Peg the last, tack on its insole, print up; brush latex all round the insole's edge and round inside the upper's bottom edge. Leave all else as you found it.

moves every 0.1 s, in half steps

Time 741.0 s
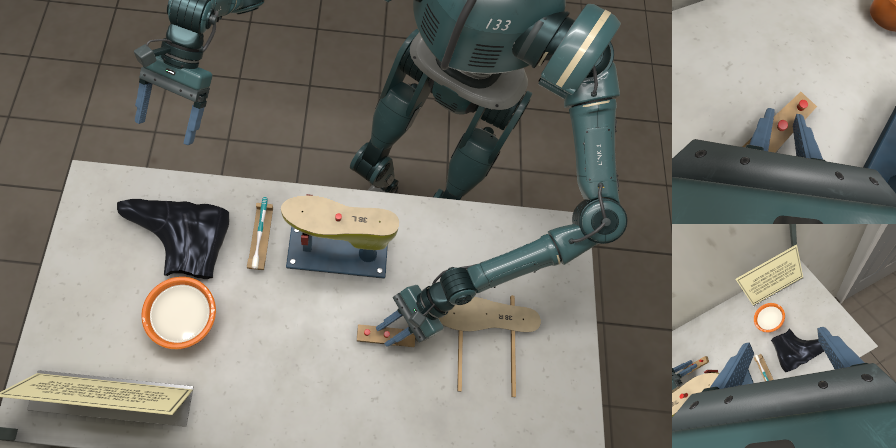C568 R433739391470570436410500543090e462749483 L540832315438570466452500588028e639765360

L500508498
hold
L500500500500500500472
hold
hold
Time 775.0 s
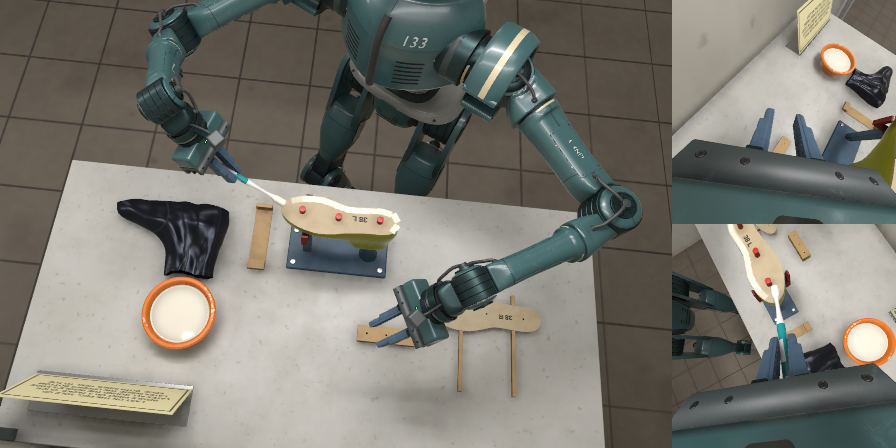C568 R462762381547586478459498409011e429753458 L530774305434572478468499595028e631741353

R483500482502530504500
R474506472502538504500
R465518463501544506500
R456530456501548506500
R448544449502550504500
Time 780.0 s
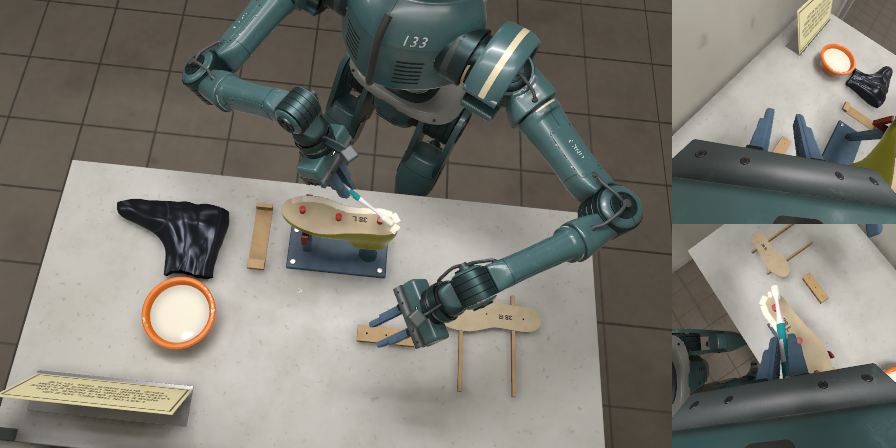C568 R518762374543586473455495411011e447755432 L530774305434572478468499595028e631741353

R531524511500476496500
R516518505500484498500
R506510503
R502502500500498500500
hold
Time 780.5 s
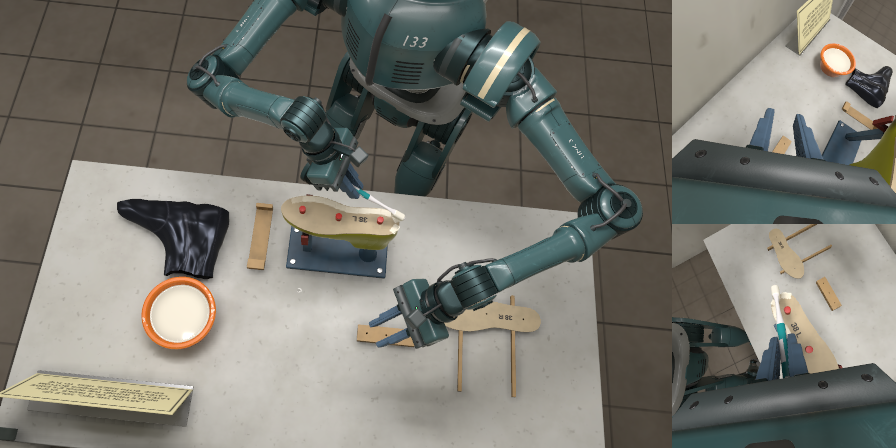C568 R522765375547586478464496407011e449757431 L530774305434572478468499595028e631741353

hold
R498508502498500500500
R498516502
R498520502498502500500
R498518498
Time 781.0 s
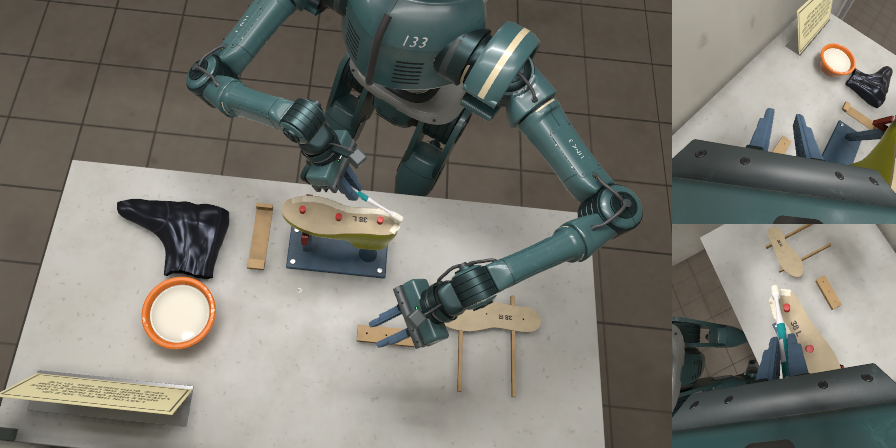C568 R521768375547585477463495407011e449759433 L530774305434572478468499595028e631741353

R495512492
R487506483502500502500
R484504478
R484502478502500504500
R479502482
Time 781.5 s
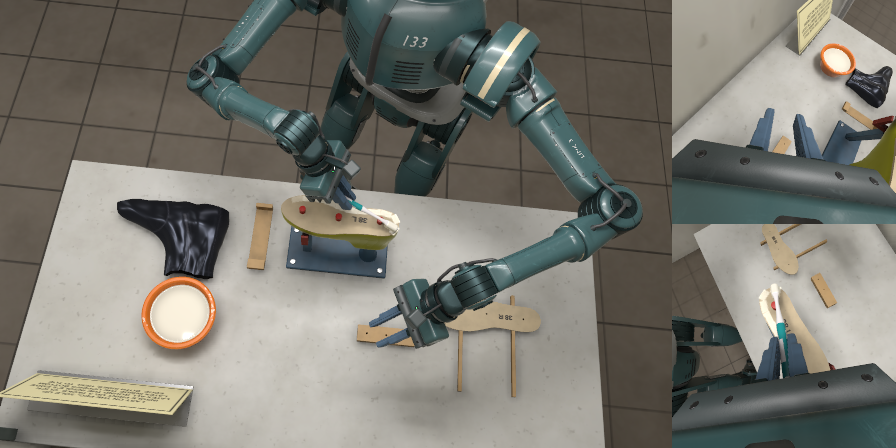C568 R518770370546586478464495407011e449759432 L530774305434572478468499595028e631741353

R477502488
R474502494500502502500
R472500498
R468502501
R465502505
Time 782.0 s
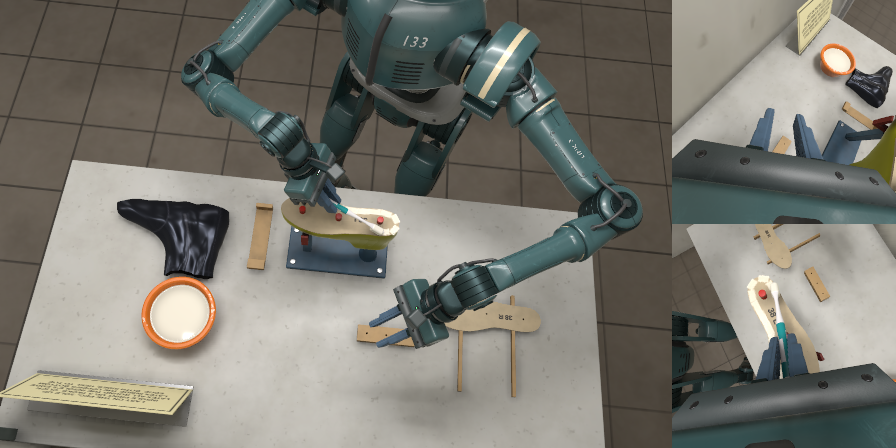C568 R510770369545586477463495407011e446758435 L530774305434572478468499595028e631741353

R463502507
R461502507
R459502504
R458502502502500502500
R456502502
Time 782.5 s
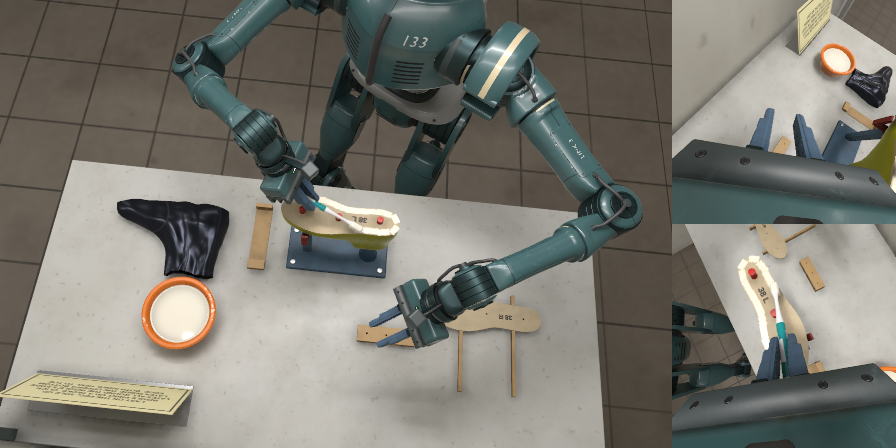C568 R499770371545586478463495407011e441758440 L530774305434572478468499595028e631741353

R456502500
R454502498
R456502498
R456502498500500504500
R456502498
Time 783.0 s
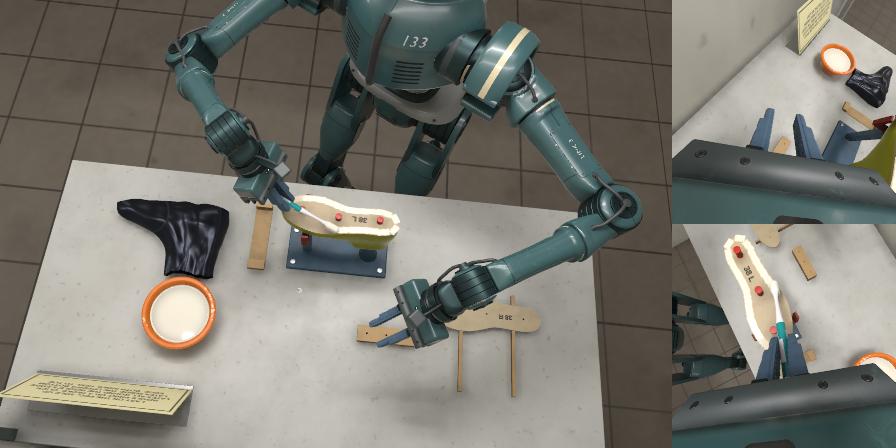C568 R487770370544587478464494407011e437757444 L530774305434572478468499595028e631741353

R458502500
R460502502502502502500
R459502504
R461502507
R463502511
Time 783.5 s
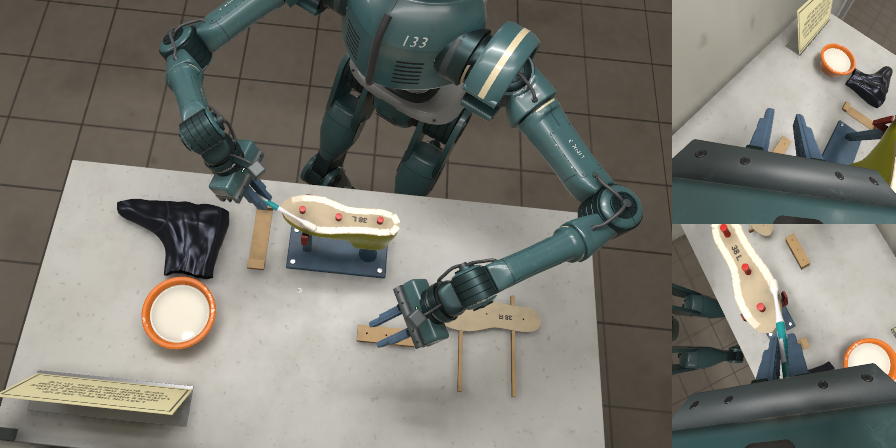C568 R476771371543587478463495407011e434756449 L530774305434572478468499595028e631741353

R463502515
R462502517e492508519
R464502519e490504521
R466502521e488500523
R468500523
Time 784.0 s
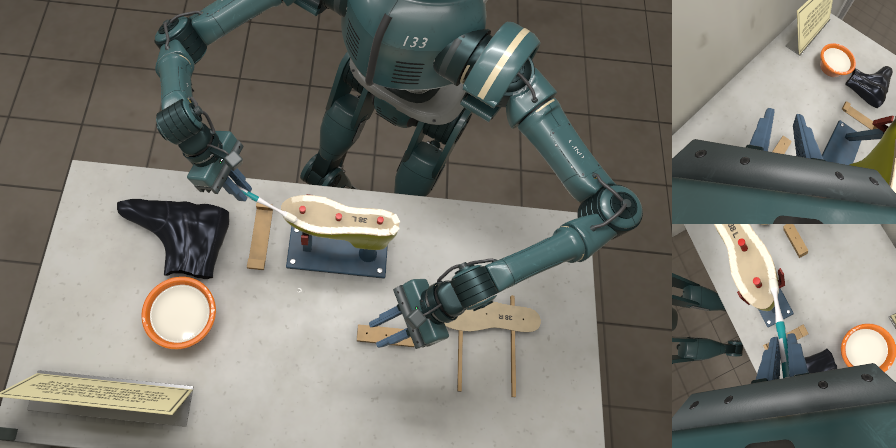C568 R466771376543587478463495407011e431757455 L530774305434572478468499595028e631741353

R474500524
R480502524502500502500
R486502525
R490500523
R495494514
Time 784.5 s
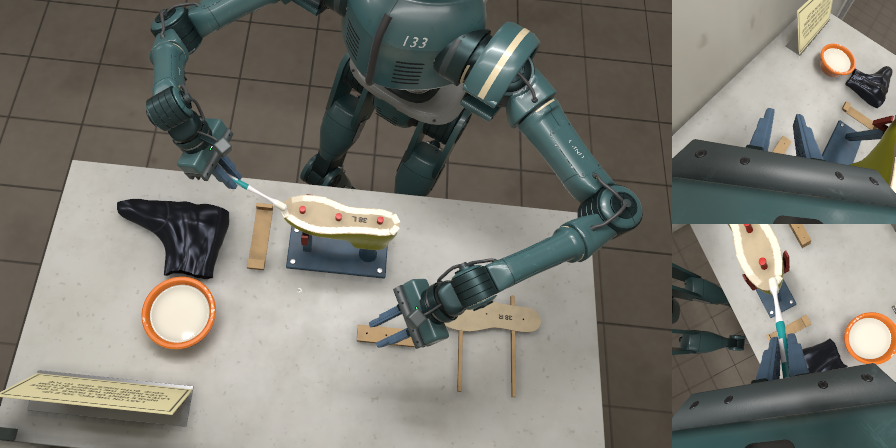C568 R461771383542588478463495407011e429757461 L530774305434572478468499595028e631741353

R500486504
R500474500
R500468500
R500472500
R500480498
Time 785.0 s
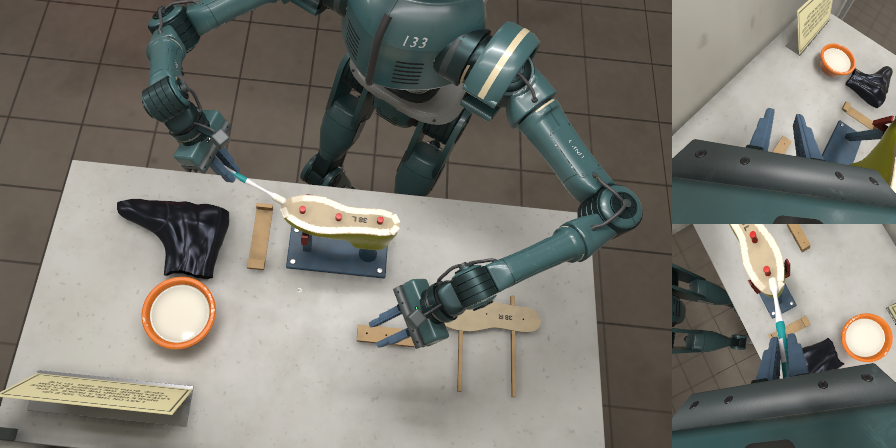C568 R461765383542588478463495407011e428754460 L530774305434572478468499595028e631741353

hold
R500498500
hold
hold
R491500489500506500500
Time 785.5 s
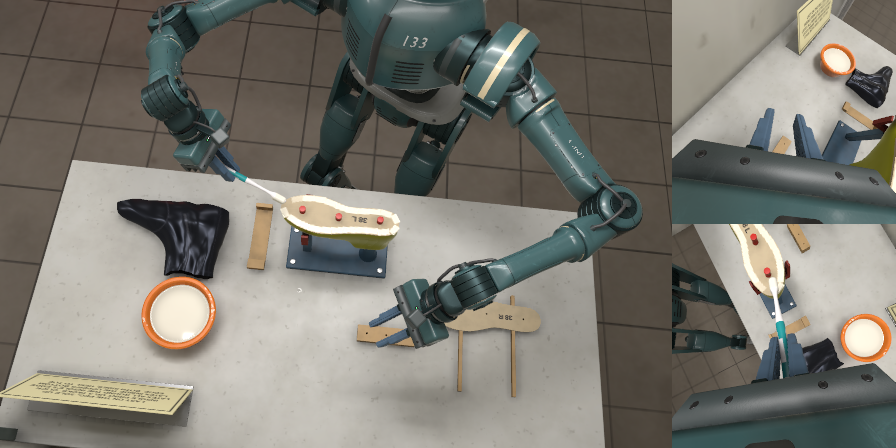C568 R461764383542588478462495407011e428753460 L530774305434572478468499595028e631741353

R480504476500516502500
R466516457502528504500
R451530443501538506500
R443546437501544508500
R443556437503548508500
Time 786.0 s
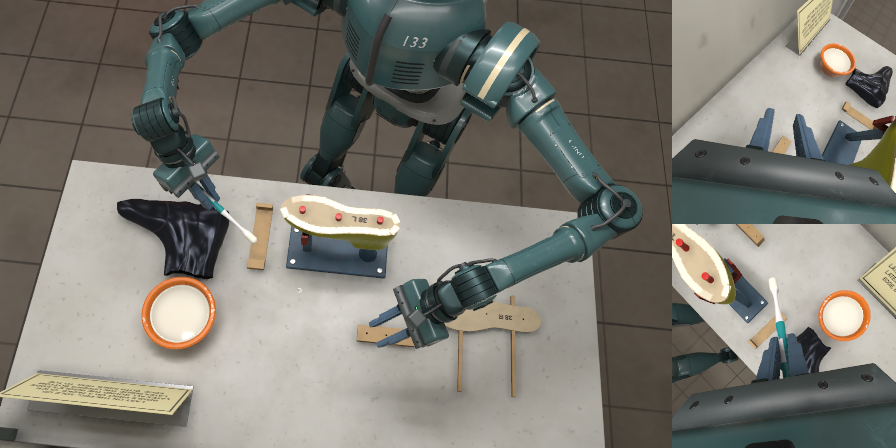C568 R449772369529590468435494424011e430753456 L530774305434572478468499595028e631741353

R445562439503548506500
R449564443503548506500
R452564450505550507500
R458560456505550507500
R463556463505548507500
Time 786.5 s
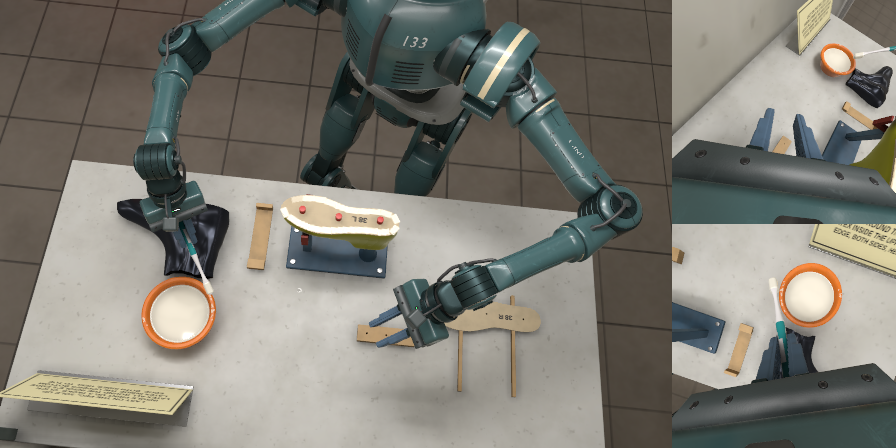C568 R436788355509593464408493461011e434755448 L530774305434572478468499595028e631741353

R467554469508548505500
R472548475508548505500
R479542482506546503500
R485542489506540503500
R491544493504532502500
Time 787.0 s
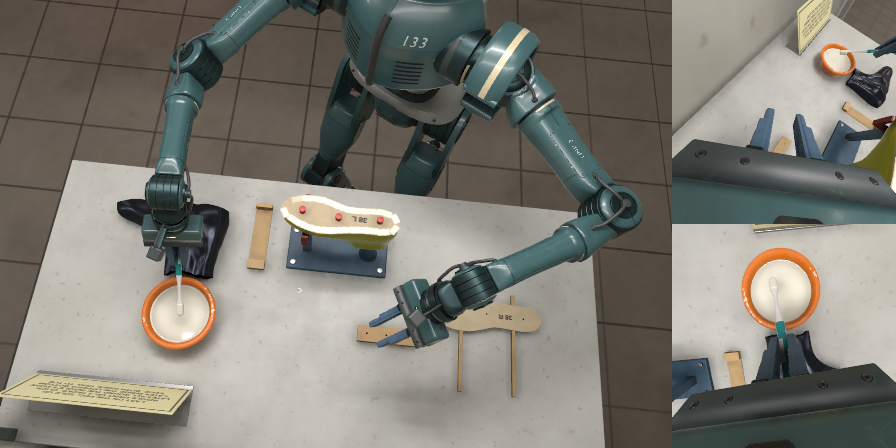C568 R430801349492595470400492501011e440757440 L530774305434572478468499595028e631741353

R496548498502518502500
R498550500502508500500
R500550500
R500546500
R500534500
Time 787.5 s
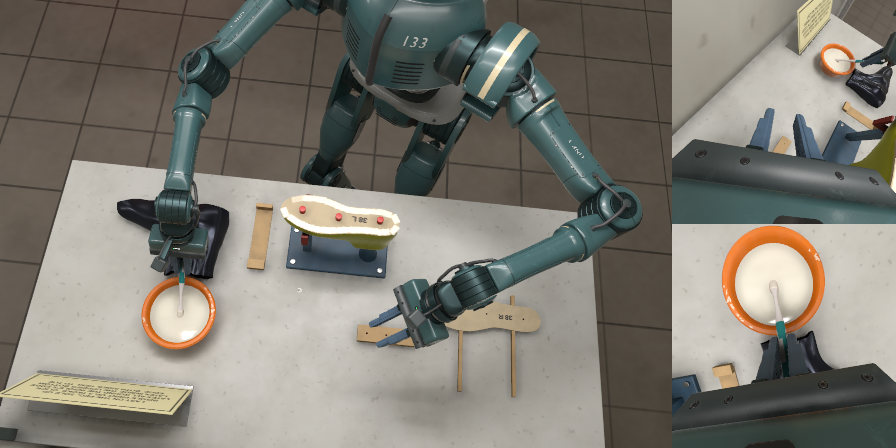C568 R430814349490596472401492507011e443761439 L530774305434572478468499595028e631741353

R500520500
R500508500
hold
hold
hold
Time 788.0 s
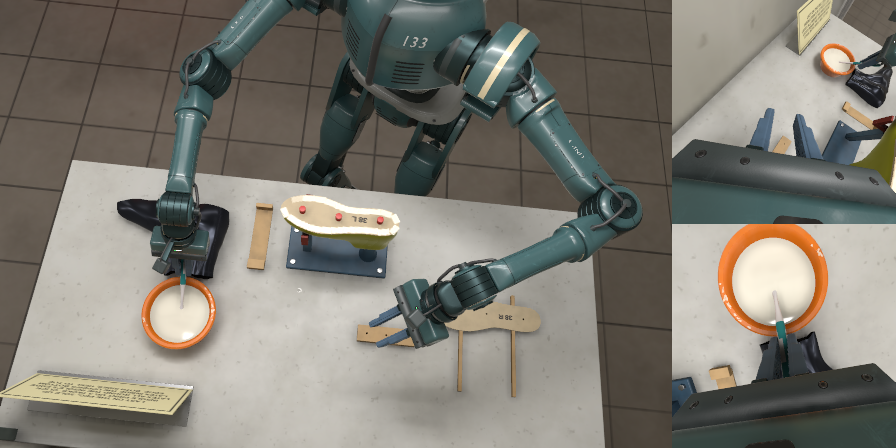C568 R430816349490596472401492507011e444762439 L530774305434572478468499595028e631741353

R500490500
R500478500
R498464500
R500452502500498500500e492488503
R506444505498492500500e487488509
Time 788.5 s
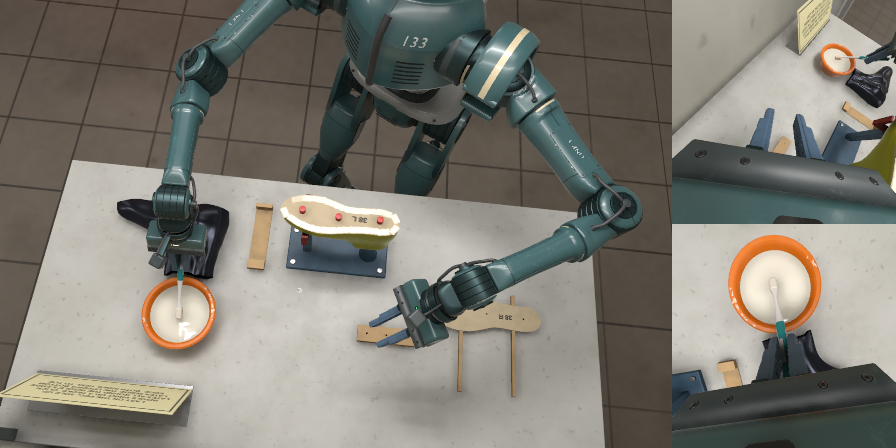C568 R430807349491595471400492505011e443760439 L530774305434572478468499595028e631741353

R511440509498482500500e483486515
R523432518496468500500
R536430527494460499500
R549428534494458497500
R557426541494458497500
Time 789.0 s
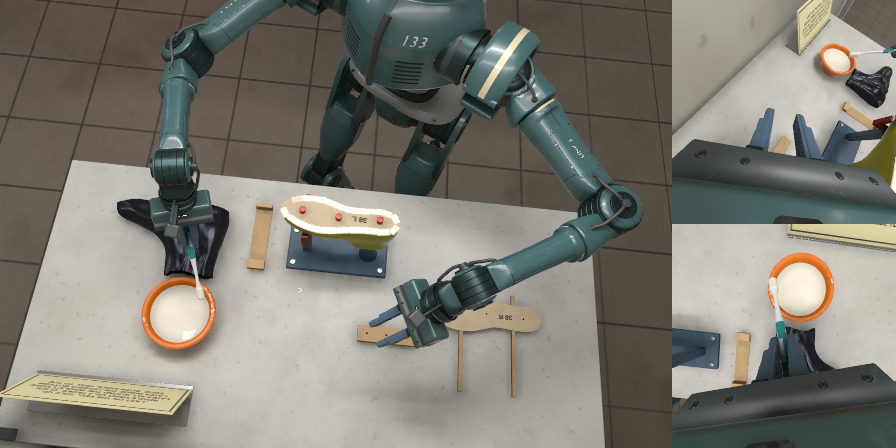C568 R439788356501594465404491473011e436756447 L530774305434572478468499595028e631741353

R560426545494458497500
R564428550494460497500
R568432552494462495500
R569436554496460496500
R571440556496458496500
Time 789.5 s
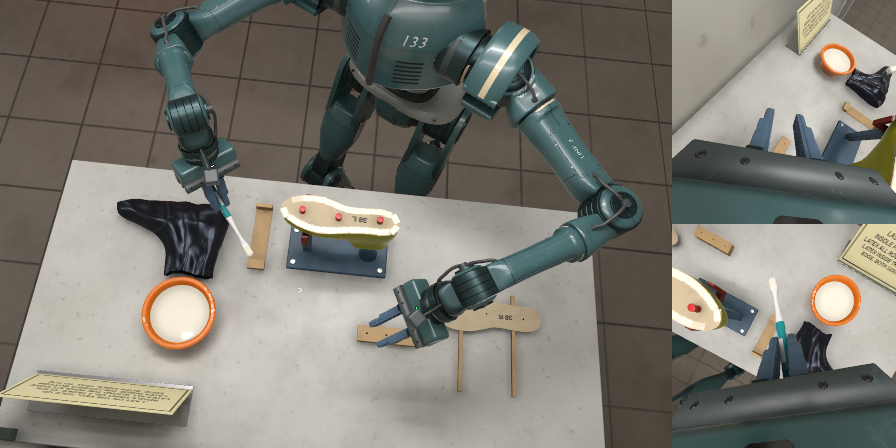C568 R457769371517592463421490440011e430753455 L530774305434572478468499595028e631741353

R573448557497456494500
R571462556497454494500
R568478552497454492500
R558502545497454492500
R545518536497456492500
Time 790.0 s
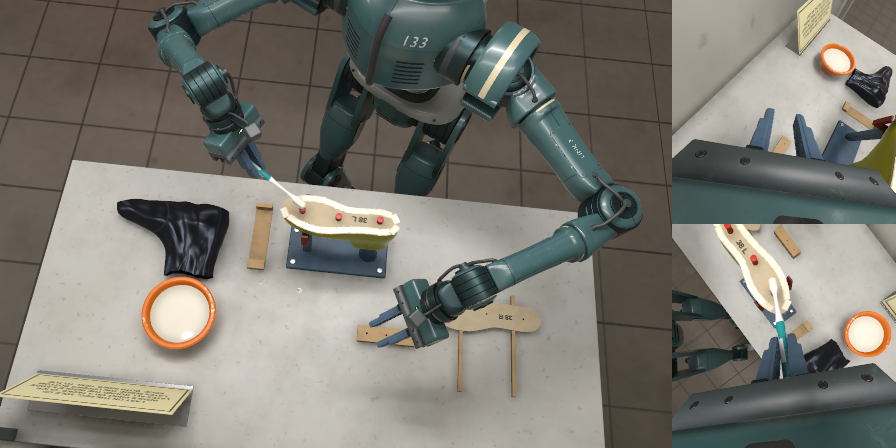C568 R475763385536589471452491413011e428753459 L530774305434572478468499595028e631741353

R530524523499466494500
R517522514498478496500
R507512507500488498500
hold
hold
